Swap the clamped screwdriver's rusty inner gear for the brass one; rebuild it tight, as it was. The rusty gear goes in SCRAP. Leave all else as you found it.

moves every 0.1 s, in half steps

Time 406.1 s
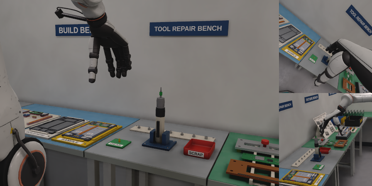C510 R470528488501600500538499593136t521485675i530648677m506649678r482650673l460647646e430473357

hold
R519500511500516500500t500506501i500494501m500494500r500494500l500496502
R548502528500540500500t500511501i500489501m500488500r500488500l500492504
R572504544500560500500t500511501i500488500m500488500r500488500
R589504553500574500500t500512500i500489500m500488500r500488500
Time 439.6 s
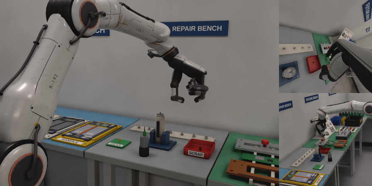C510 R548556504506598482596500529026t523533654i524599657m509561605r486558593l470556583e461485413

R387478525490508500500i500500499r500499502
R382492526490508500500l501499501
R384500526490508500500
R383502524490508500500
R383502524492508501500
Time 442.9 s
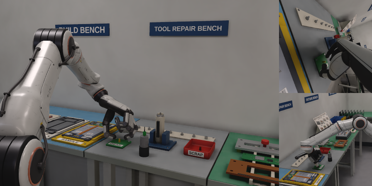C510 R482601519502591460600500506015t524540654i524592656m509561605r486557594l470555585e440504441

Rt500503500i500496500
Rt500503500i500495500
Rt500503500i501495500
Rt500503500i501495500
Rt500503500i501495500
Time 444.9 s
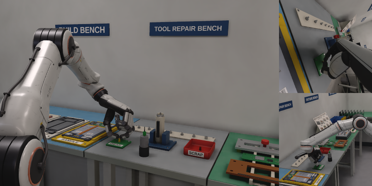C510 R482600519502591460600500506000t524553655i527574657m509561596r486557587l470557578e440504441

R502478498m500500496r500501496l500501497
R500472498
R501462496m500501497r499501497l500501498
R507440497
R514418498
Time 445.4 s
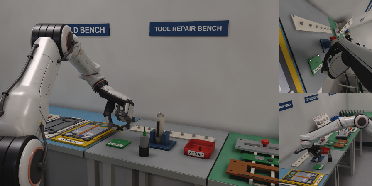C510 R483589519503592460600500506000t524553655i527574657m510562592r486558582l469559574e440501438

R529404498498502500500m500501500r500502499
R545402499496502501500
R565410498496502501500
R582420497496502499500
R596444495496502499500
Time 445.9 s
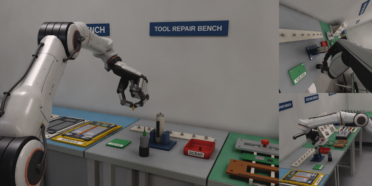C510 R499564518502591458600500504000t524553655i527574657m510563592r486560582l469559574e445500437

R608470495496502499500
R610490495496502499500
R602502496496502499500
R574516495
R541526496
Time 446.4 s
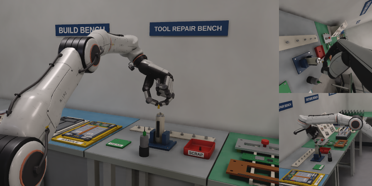C510 R524564517500589455600501503000t524553655i527574657m510563592r486560582l469559574e457509442

R514518498
hold
hold
hold
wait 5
R498500498
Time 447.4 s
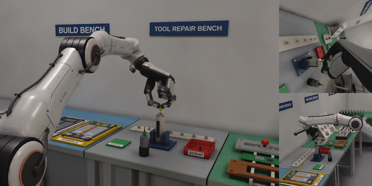C510 R525566517501589455600500503000t524553655i527574657m510563592r486560582l469559574e458509442

R498502498
R500504500
R500504498
R500504498
R500504498
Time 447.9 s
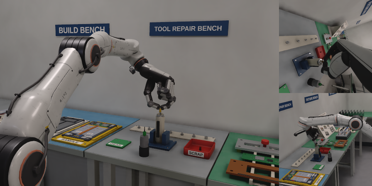C510 R525567517501589455600500503000t524553655i527574657m510563592r486560582l469559574e458509442

R500504498
R500506498
R500506498
R500506498
R498504498
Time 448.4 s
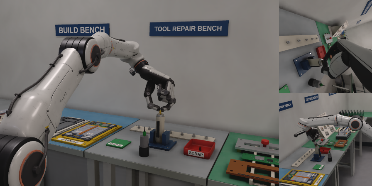C510 R525569517501589455600500503000t524553655i527574657m510563592r486560582l469559574e458509442

hold
hold
R500498498500502498500t501504498i500497498
R500498498500504498500t500501499i500499499
Rt500499500i500501500
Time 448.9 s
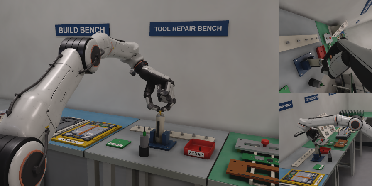C510 R525570517501589455600499501000t524553655i527574657m510563592r486560582l469559574e458510442

Rt500498500i500501500
Rt500497500i500502500
Rt500494500i499509500m500500503r500499503l500499502
Rt500489500i498514499m499501506r500499505l499500504
R501496496t500486501i498517499m499500509l501498507
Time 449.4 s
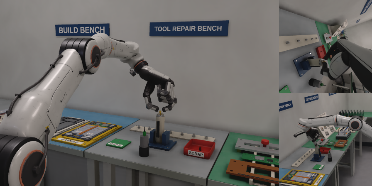C510 R525570517501589455600499501007t524545655i526584657m509563595r486559585l469558577e458510443

R499476494508500499500t499485503i498516500m500499505r500500503l501499504
R497456491516498501500t499492501m500500503r500500503l500500502
R493448483526498502500t500498498m500499505r500500503l500500502
R486458475532498503500r500500503
R482464475532498503500r500500503l501500502
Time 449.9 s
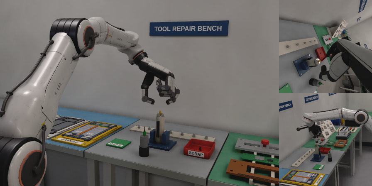C510 R523561515501596471600500503026t524533655i524600657m509562605r486559590l469557582e455495430

R488478484520500501500r500500503l501499502
Rr500499502
hold
Rr500499501
hold
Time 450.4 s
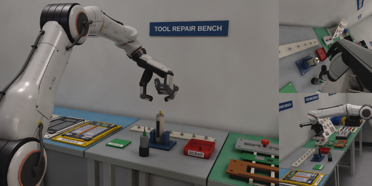C510 R521559514501598480600500502026t524533654i524600657m509562605r486557593l470556584e453489423

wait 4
R500496498t500497506i499506508m500500507r500499502
Rt500483518i500522519m498507533r500495518l502496509
Rt500466521i502538519m497539561r497520559l501502540
Rt501460513i506537509m498571560r495566574l495538565
Rt498470502i503515501m500577533r497587551l489579552
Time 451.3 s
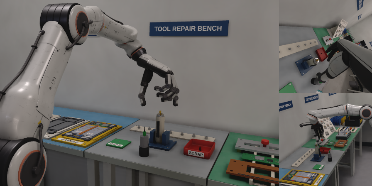C510 R521558514501598480600500503101t524498677i526641678m507601671r483580658l470561632e453489423

Ri504507498m499540509l491578518
Rm500519499r501530499l496550492
Rr500513498l499520492
R497498493502498500500t499503501i500502499m500498499r500499499l500483505
R487498478504492501500t499509502i500496499m500489500r500489500l500494503
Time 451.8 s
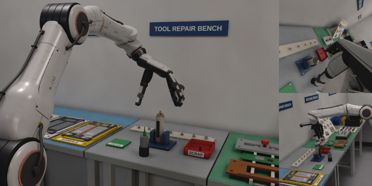C510 R521558514501598480600500503136t522485675i530641679m506647678r482646673l460639650e453489423

R478496460508486501500t499511501i500494499m500488500r500488500l500498501
R466496446510482502500t500512500i500495498m500488500r500489500l500501500
R461498437512478504500i500492499m500488500r500489500l501491504
R458502431514476504500i500489500m500488500r500488500l501486503
R460506431514476504500t500504499i500487500m500488500r500488500
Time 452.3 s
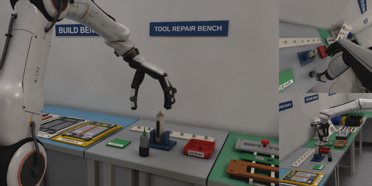C510 R512558500502599490598500522105t521500677i529628678m506625678r483625673l461626655e444476398

R467524442514478504500t500510500i500488500m500495500r500495500l500495500
R476540458512480504500t500513500i500495500m500495500r500496500l500498500
R488542474508484503500t500511500i500497500
R496532487506488503500t500501500i500497500l500499500
R499518496504494501500t500503500i500495500m500497500
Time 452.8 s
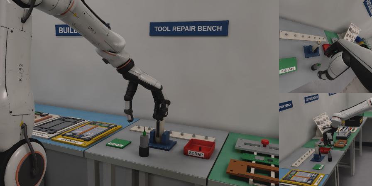C510 R506567491500600500592500539082t521513677i529616678m506617678r483618673l461620655e439472382

Rt499500500i501500500m499500500
Rt500505500i500499500m500499500
Rt500503500i500502500m500501500
hold
hold
R502500500
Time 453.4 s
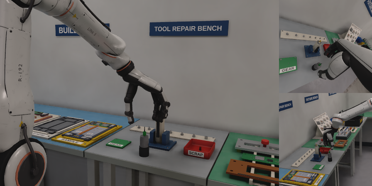C510 R506568491501600501592499540078t521517677i530616678m506616678r483617673l461620655e439472382

hold
hold
hold
R500524498t500503500i500497500m500496500r500497500l500496500
R500550498t500509500i500491500m500491500r500491500l500491500
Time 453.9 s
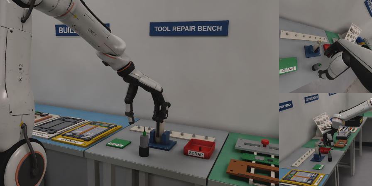C510 R506570492501600501592499540077t521517677i530615678m506615678r483617673l461618655e439472383

R500578498t500512500i500488500m500488500r500488500l500488500
R500586500t500511500i500488500m500488500r500488500l500488500
R498586498t500510500i500488500m500488500r500488500l500488500
R498576498t500509500i500488500m500488500r500488500l500488500
R500556498t500510500i500488500m500487500r500488500l500488500
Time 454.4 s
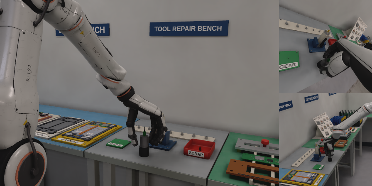C510 R506592492500600500592500540040t521534677i530596678m506596678r483597673l461598655e443474392

R500538498t500510500i500489500m500489500r500489500l500494500
R498520498t500511500i500501500m500501500r500494500l500495500
R499512496t500507498i500497499m500499499r500496500l500496500
R499510496t501515495i500492497m500496497
Rt502520493i499487496m500491497
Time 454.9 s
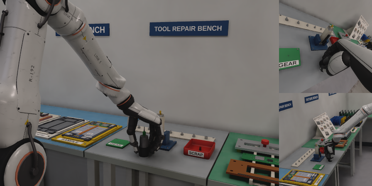C510 R506598492501600501592499540029t522540677i530590678m506591678r483586673l461588655e444475395

hold
Rt501521494i499487497m501491498r500498500l500498500
hold
hold
R500504498500500502500
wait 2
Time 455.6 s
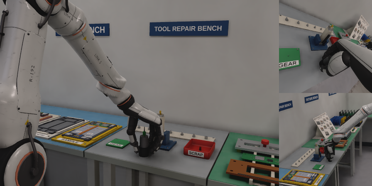C510 R506598492500600501592499540028t522540676i530589678m506590678r483583673l461586655e444475395

hold
hold
R501478496500494500500
R501450496498484500500
R500432498500474500500
R498430500500466502500t501519495i499489496m500492497
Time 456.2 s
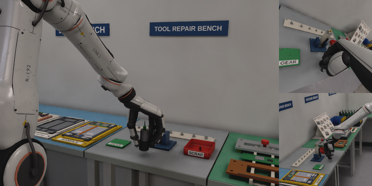C510 R506589492501600501587499550028t522540676i530589679m506590679r483583673l461586655e442473389

R498432498500462502500t501521495i499487496m500491497
R502434500500462500500t501521494
R504436503500464500500i499488496
R504438503500466502500
R503440505502464502500
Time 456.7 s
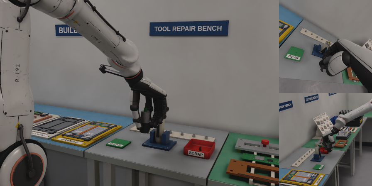C510 R507572492501600500564500577028t521540676i530589678m505590679r483583673l461586655e439472380

R508440513502462502500
R513438522502462502500
R516442527500462502500
R526458541500458500500
R537474561502452500500
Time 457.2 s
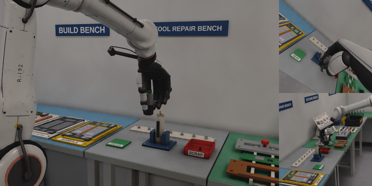C510 R511557499501600500531500595028t521540676i530589678m505590679r483583673l461586655e444473385

R544488570502450502500
R547494574502448502500
R542504567502454502500
R531516549502468502500
R518522527502484500500
